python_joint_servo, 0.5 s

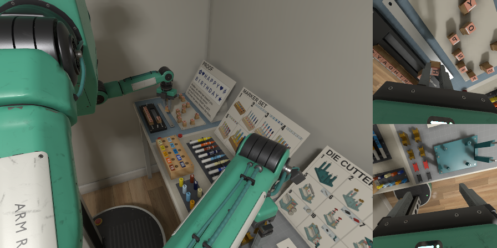R joints -4 60 -6 122 60 -98 31, 405 -424 267, 0 0 -100, 0 -100 0, 110. L joints -1 19 8 96 19 -97 41, 452 424 78, 0 0 -100, 72 -69 0, 19. Torso joints 881. Base. Camera 187 -626 740, 28 76 -59, 94 -34 1
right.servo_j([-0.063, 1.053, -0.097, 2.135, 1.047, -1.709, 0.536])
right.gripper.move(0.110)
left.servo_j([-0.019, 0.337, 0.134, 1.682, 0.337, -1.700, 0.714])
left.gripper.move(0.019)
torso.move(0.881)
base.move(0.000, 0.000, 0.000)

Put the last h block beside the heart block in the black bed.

right.servo_j([-0.060, 1.052, -0.100, 2.134, 1.046, -1.711, 0.536])
left.servo_j([-0.114, 0.123, 0.369, 1.807, 0.151, -1.738, 1.263])
left.gripper.move(0.000)
